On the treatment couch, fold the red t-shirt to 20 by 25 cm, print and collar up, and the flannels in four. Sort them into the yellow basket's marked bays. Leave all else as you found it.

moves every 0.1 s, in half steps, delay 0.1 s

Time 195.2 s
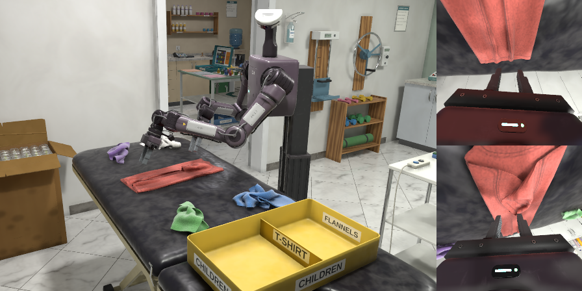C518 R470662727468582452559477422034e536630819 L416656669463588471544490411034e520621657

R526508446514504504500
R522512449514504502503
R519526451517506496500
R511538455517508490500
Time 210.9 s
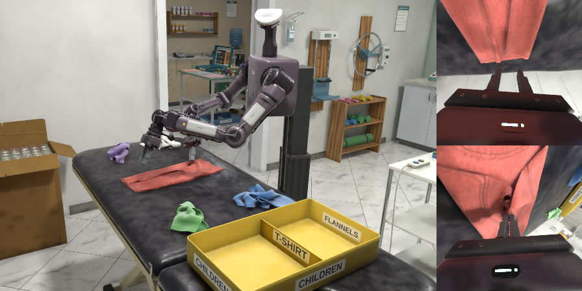C518 R469673721499573432555444438002e515615828 L416656669463588471544490411034e521621657

hold
hold
R497508503
R492516508499500502500
R491518511
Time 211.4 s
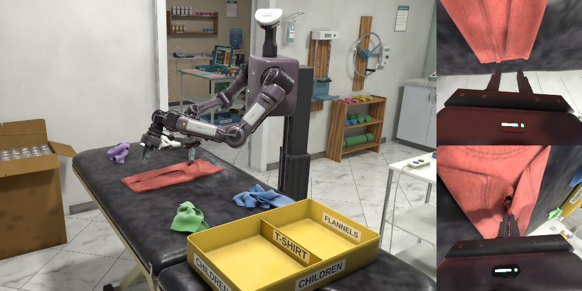C518 R468674722499573432555444438002e515615828 L416656669463588471544490411034e521621657

R491518511
hold
R500502500
hold
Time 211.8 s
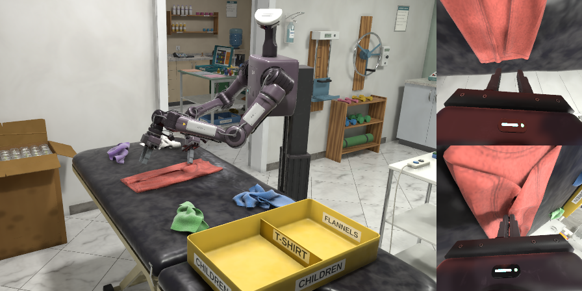C518 R467677723498573432555444438002e515615828 L416656669463588471544490411034e521621657

hold
R502496501500500500512
R498494506500500500532
R490486513
R485480520
R483472523
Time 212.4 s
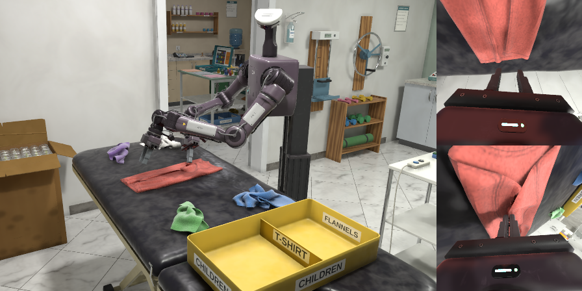C518 R465676725498573432555444438002e515614828 L416656669463588471544490411034e521621657

R483468525
R482468521
R483470514503502503500
R480470511509504510500
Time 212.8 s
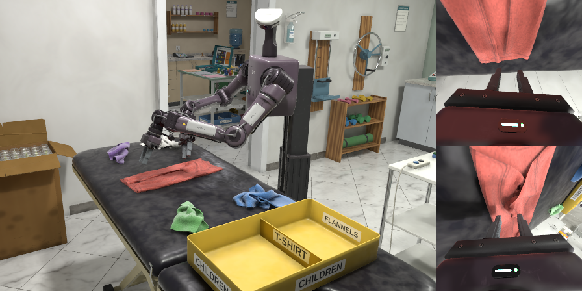C518 R461670730498573432555444438034e514611831 L416656669463588471544490411034e521621657

R478472510513506516500
R479476508517508521500
R478478506518508523500
R481482503517508521500
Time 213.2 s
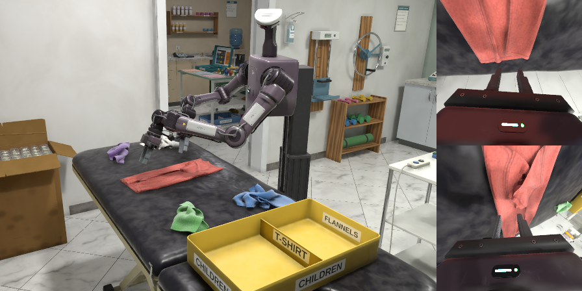C518 R456664732487578439558456431034e512609833 L416656669463588471544490411034e521621657

R487488501513506516500
R496492500507502509500
hold
hold
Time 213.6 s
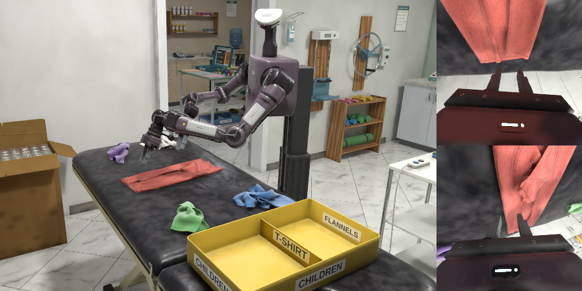C518 R453661733475581447559470425034e511608832 L416656669463588471544490411034e521621657

R503500499
hold
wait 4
B500498504
B501491514
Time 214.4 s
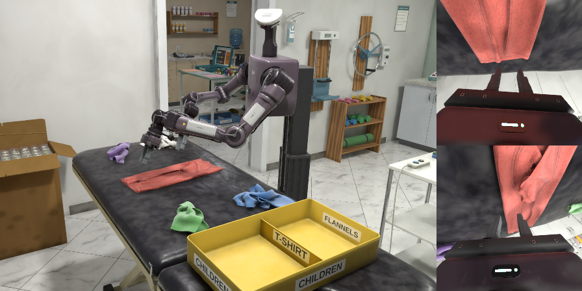C518 R453661733475581447559470425034e511608832 L416656669463588471544490411034e521621657

R503500499 B503480529
B505471543
R499500506 B506463554
B508457562
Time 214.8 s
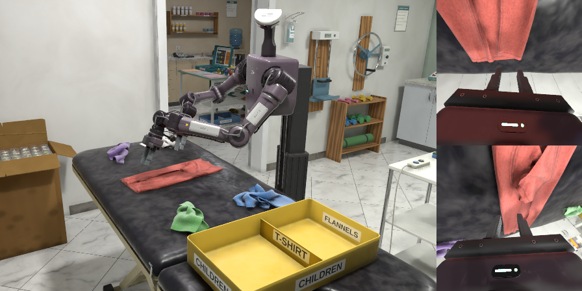C518 R451661729479581446565470430034e501608834 L419656663465588468552490415034e524621660

B509454569
B509454571
B508455569
B508458563
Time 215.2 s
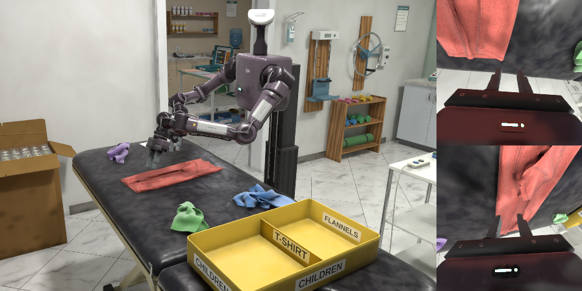C518 R446661724491581442578470445034e474608835 L428656652472588462568490427034e533621669

B507464554
B505471543
B503480530
B502490516
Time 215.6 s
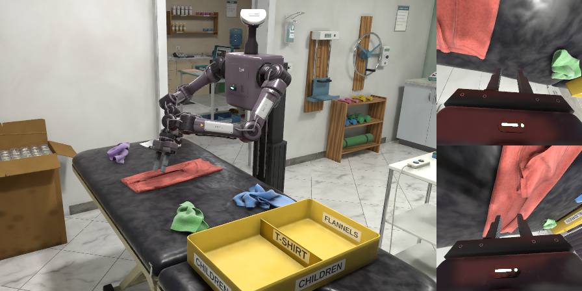C518 R443661717501581442586470459034e452608832 L438656643479588458579490440034e538621678

hold
hold
hold
hold
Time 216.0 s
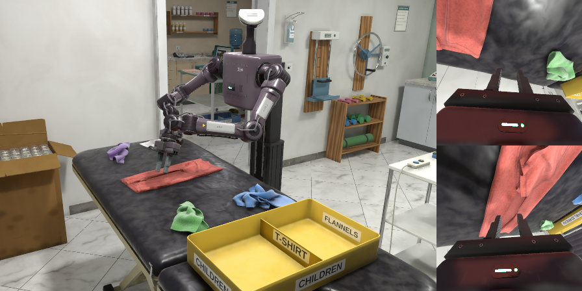C518 R443661715502581442587470462034e448608830 L440656641480588457581490442034e539621680

hold
hold
hold
hold
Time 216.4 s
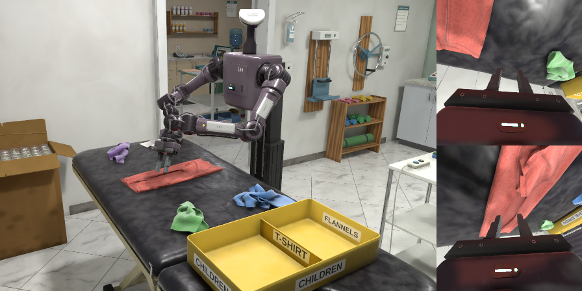C518 R443661716502581442587470462034e449608831 L440656642480588457581490442034e539621680

R501498498 L502498501500502500500
R485500489501500503500 L495502502501508503500
R465504476502500505500 L485508504502516505500
R444506463503502508500 L477514508504526506500
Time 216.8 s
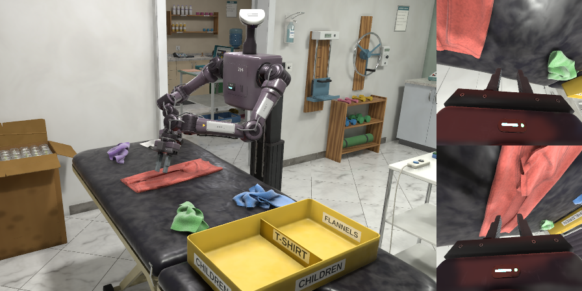C518 R441661715502581442588471462034e448608829 L439656642479588458579490440034e539621680

R431508453502502510497 L469516511503534508497
R425508451502502512500 L468516513503538508500
R425508451503502512500 L469516511505536509500
R425506451503500512500 L468514513505536509500
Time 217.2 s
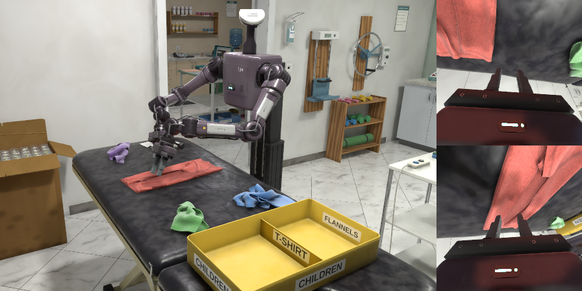C518 R427664705496582443589477460034e445609818 L433660644465588467563495423034e539621680

R425506452503502512500 L468514513505536509500
R425508452504502511500 L470514513505536509500
R427508453502502510500 L470516515503536508500
R432504456502502512500 L472512514503534508500
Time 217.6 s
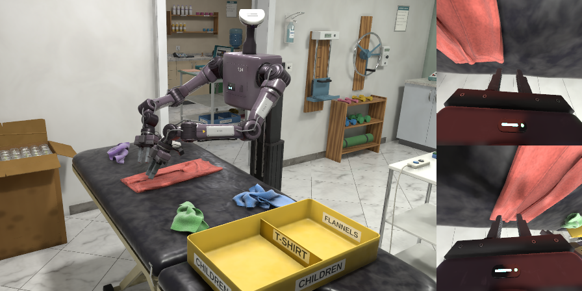C518 R409666694489584446590486459031e443607803 L425664647453586481540502408031e536619680

R440504461502502510500 L477512512503530508500
R452502471503502508500 L483508510504524506500
R466502479501502507500 L488506508503518503500
R483500488
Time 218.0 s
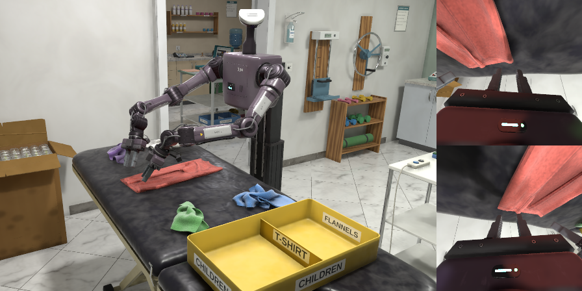C518 R396668685483584448591492458031e442602788 L419667649446584495518506402031e532615678

R496498498499500502500
R503496503
hold
R502502501 L501502503
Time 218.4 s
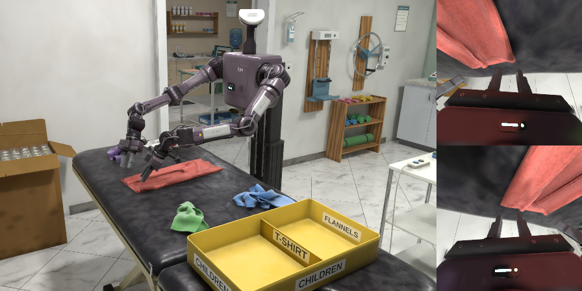C518 R393668683481583448591494458031e442601786 L418668649445583498514506401031e531614678

R496522494 L490520502499502502500
R490542489 L482540501
R492552492 L487552501
R498550499 L496548500
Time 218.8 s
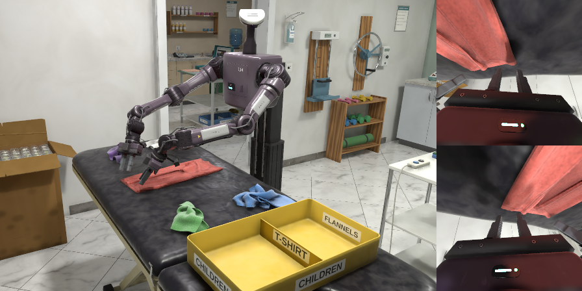C518 R391673682481583448591494458031e444601782 L416673649444583498513506401031e528612679

R503528503 L503528503
R505506504
L506496502
hold
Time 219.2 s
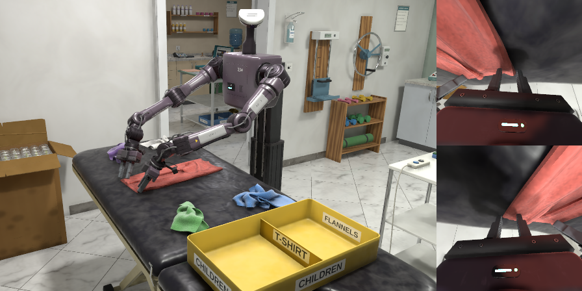C518 R391680681481583448591494458031e446602778 L414680649444583498513506401031e526611680

hold
hold
R505494504
L505496504
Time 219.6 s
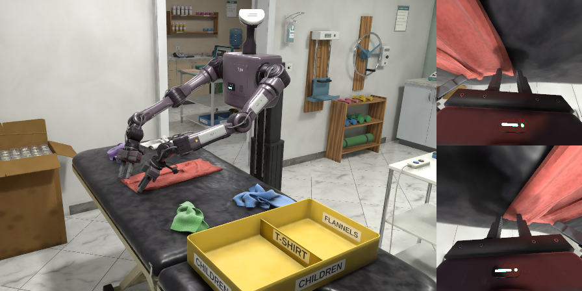C518 R391680681481583448591494458031e446602778 L415680649444583498513506401031e526611680

L505496504
hold
hold
R503498503
R503500503 L504498502
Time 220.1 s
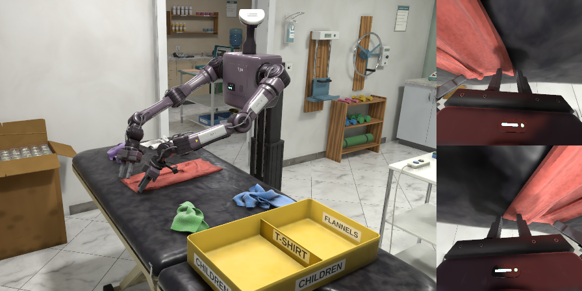C518 R391680682481583448591494458031e446602778 L415680649444583498513506401031e526611680

R503502503 L504500502
R504502502 L504502502
R506500502
R506500502 L505500504
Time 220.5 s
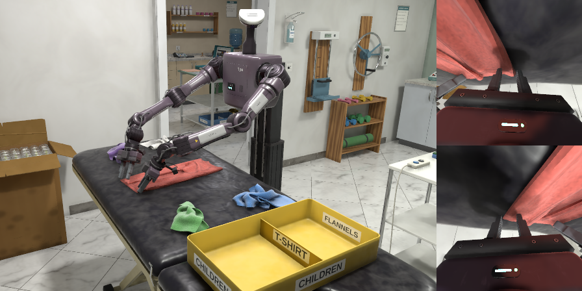C518 R391681682481583448591494458031e446602778 L414680649444583498513506401031e525610680

L505500504
R504500502
hold
L504498502
